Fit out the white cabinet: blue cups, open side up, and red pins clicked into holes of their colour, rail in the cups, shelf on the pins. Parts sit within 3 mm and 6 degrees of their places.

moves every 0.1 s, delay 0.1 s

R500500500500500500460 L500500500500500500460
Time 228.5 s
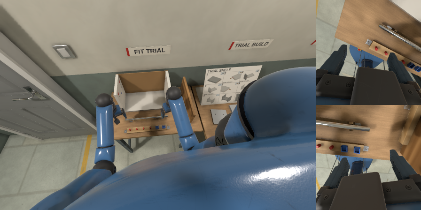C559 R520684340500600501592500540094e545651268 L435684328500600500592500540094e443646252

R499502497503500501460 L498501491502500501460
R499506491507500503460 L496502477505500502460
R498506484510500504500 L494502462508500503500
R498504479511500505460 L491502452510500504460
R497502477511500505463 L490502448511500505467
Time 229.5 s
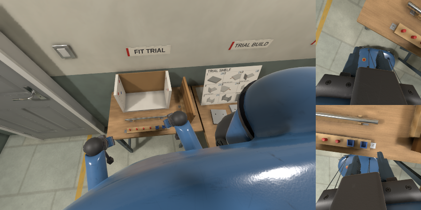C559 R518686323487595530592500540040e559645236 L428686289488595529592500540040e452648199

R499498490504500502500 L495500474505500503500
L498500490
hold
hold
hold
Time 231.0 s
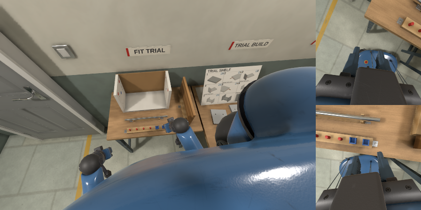C559 R518686319485593534592500540040e565641230 L426686279485593535592500540040e459641183

B524506468
B532507458
B537508451
B539509448
B539509448
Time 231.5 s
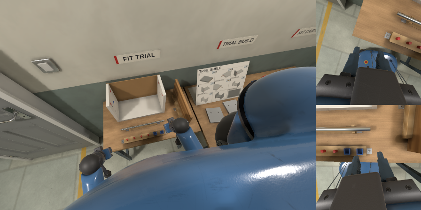C559 R518686319485593534592500540040e567641229 L426686279485593535592500540040e462641180

B536508451
B530506458
B523505468
B514503480
B505501492
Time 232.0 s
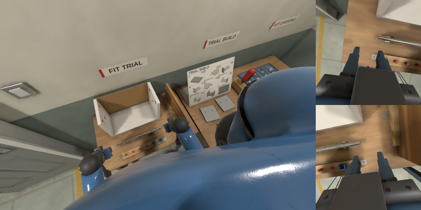C560 R518686319485593534592500540040e566641229 L426686279485593534592500540040e460641181

hold
hold
hold
hold
hold
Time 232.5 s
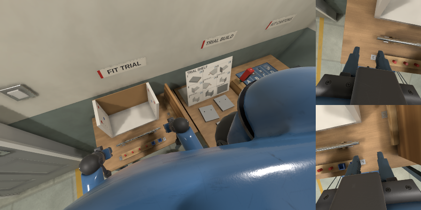C559 R518686320485593534592500540040e565641231 L426686279485593535592500540040e458641184

hold
hold
hold
hold
L513503503497500499500
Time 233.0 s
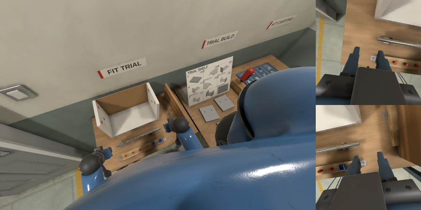C559 R518686319485593534592500540040e565641230 L426686279485593535592500540040e459641183

R501500501 L526508508494500497500
R501500502 L536512511491500496500
R502500502 L542514513489500495500
R503500501 L548515514488500494500
R503500501 L551515514487500494500
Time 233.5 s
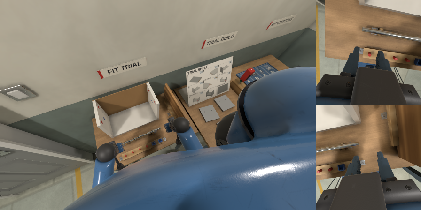C559 R519686320485593534592500540040e565641229 L444692284491597521592500540040e447645191

R503500501 L553515514486500494500
R503500501 L553515514485500493500
R503500501 L553515514485500492500
R503500502 L552515514486500493500
R503500501 L549514514487500493500
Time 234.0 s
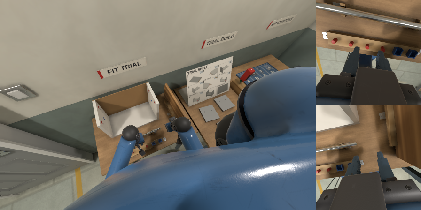C559 R520686320485593534592500540040e563641228 L472700292502600494592501540040e445651217

R502499501 L546512513489500494500
R502499501 L539510511491500495500
L531508509493499496500
R501500500 L517504505496499497500
hold
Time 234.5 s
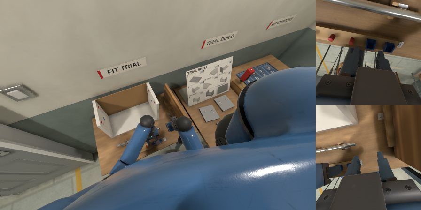C559 R521686321485593534592500540040e562641228 L493706297509597477591501541040e453649238

hold
hold
hold
hold
L500501501
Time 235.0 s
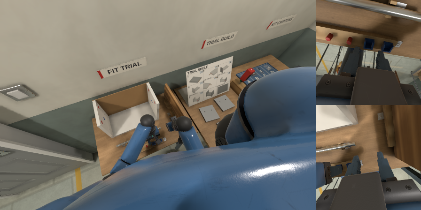C559 R521686321485593534592500540040e562641228 L493706298511597477591500541040e454649239

L500501502
L500500501
hold
hold
L500505499
L500511498
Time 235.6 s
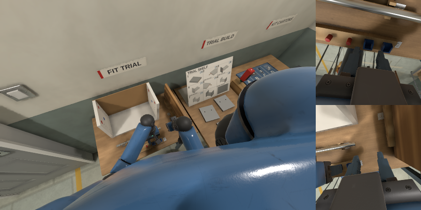C559 R521686321485593534592500540040e562641228 L493706298511597477591500541040e454649239

L500515498
L500516499500501500500
L500514499
L500511500
L500506500
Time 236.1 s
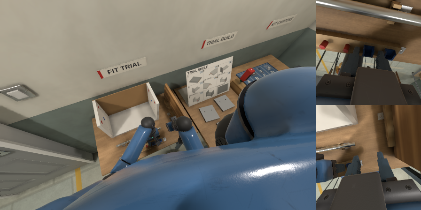C559 R521686321485593534592500540040e562641228 L493714297510597476592500540040e454649239

L500502500
hold
hold
L500499500500500500460
hold
hold
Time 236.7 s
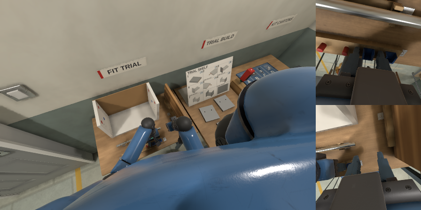C559 R521686321485593534592500540040e562641228 L493715297510597477592500540040e454649239

hold
hold
hold
R500500499
R500501499499500500500 L500497500
R500503498498500499500 L500493500
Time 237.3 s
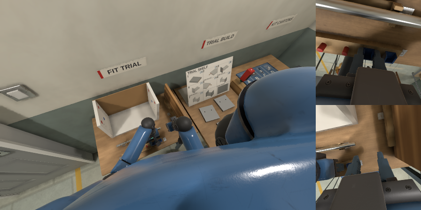C559 R521686321485593534592500540040e562641228 L493715297510597476592500540024e454649239

R500505497497500499500 L500488499
R500505497496500499500 L500484500
R500506497496500498500 L499484504504503498500
R499507496496499498500 L498484508508506496500
R498508495495499498500 L496485511511509495500
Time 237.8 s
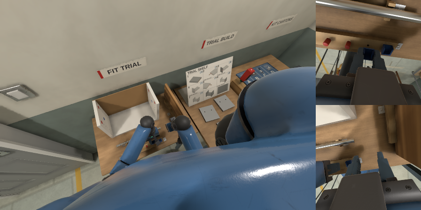C559 R521689319488595528592500540040e561642230 L493708298512597480593496537024e453649238

R498508494494500497500 L496486515514510495500
R498508494494500497500 L496488517515511494500
R497509495495500498500 L495488519515511494500
R497509494494500498500 L495488521514511494500
R496508494494500497500 L495489523514511495500
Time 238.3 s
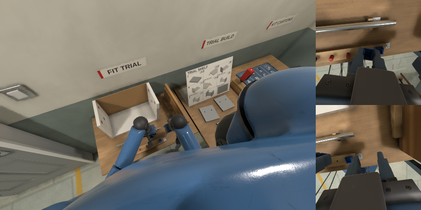C559 R520694316492598518591500541040e561644234 L490701307521598503597479515024e450650232

R495508494494500497500 L495490524515511495500
R495508493494500497500 L495489524515510494500
R495508493494500498500 L495489525515510494500
R494508494494500498500 L496490525515511494500
R493507494494500497500 L497491526514511494500
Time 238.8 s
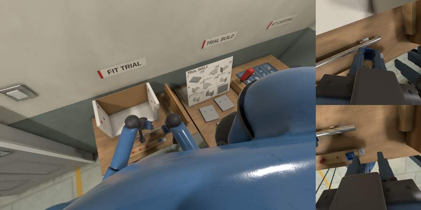C559 R517698312497600507591500541040e561646240 L488695321534591524594469487024e449650230

R493506494495499497500 L497491526514511494500
R493506494495499498500 L496491527515511495500
R493506494495500498500 L496491526515510495500
R492505494495501498500 L497491525515510494500
R492505494495500498500 L497491525515511494500
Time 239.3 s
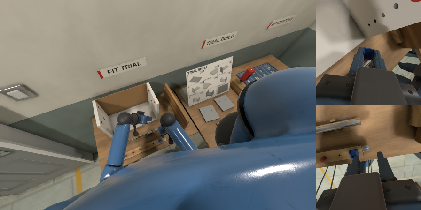C559 R514702309502600497591499541040e559648246 L486690335549578538585466459024e448650233

R492504495496500498500 L497491525515511495500
R493504495496500498500 L497492524514511495500
R493504495496500499500 L498492523514511494500
R494504496496500499500 L498492521515511494500
R494503496496500498500 L497492519515511495500
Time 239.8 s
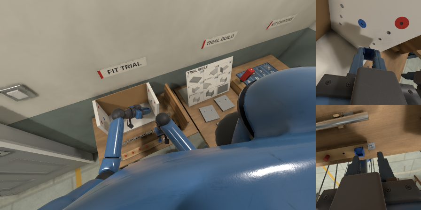C559 R509704306505599489591500541040e557649251 L484686348566560545570473434024e447649241

R494502495497500498500 L497492519515511495500
R494502496497500499500 L497493517515511494500
R495502497497500499500 L498494515514510494500
R495502497497500499500 L498494513514510495500
R495502497 L497494510514511495500
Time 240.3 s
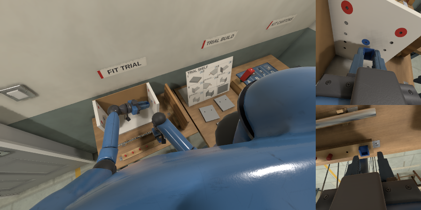C559 R506706304508598483591499541040e555650254 L483682358581539544553487416024e444646252

R496501498498501500500 L497495507513510495500
R497501498498501500500 L498496505511507496500
R498501498499500499500 L500498502506504498500
R498500499499500499500 L502499501
hold
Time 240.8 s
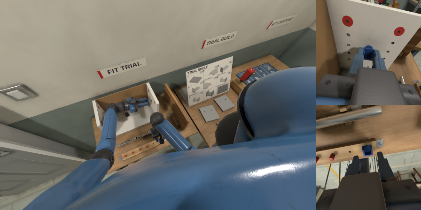C559 R505707303509598480591499540040e554650256 L482680361588526539540500409024e441641262

hold
hold
L504504501
L508507502501500500500
L508507502
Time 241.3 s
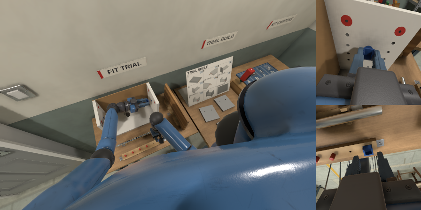C559 R504706303509597480592500540040e553650257 L484681362588526539540500409024e441641263

L506506501
R500500499 L505503502
L505501502
L504500500
L504501500
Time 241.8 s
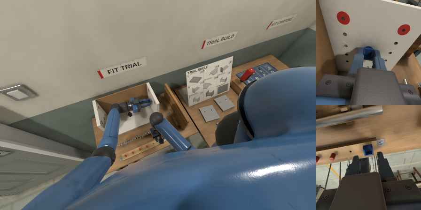C559 R504707303509597480592500540040e554650257 L486683363588526539541501409024e442640265

L503501501
L504501502
L505500503
L505499502
hold
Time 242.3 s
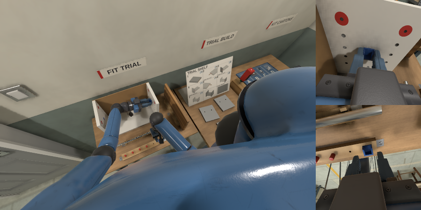C559 R504707303509597480592500540040e553650257 L488684363588526539540501408024e442640266

hold
hold
hold
L506499502
L510499504
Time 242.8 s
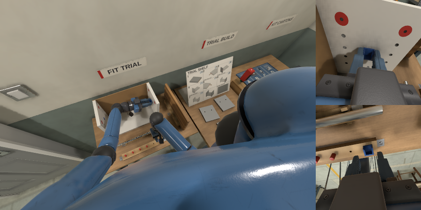C559 R504706303509597480592500540040e554650257 L488684363588526539540501409024e443640266

L513499505
L515499506
L516499507
R504501502
R504506501498499500500 L512499505
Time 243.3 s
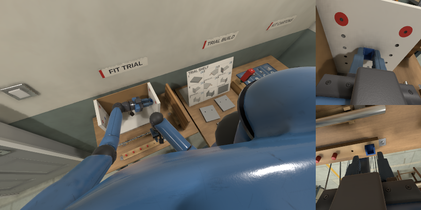C559 R505706304510597480592499540040e555650258 L490684364588526539540500408024e445639268

R504511499497499500500 L507499503
R504515500498500500500 L504499501
R503516500499500500500 L501499500
R502514500 L501499500
R501511499 L500499499
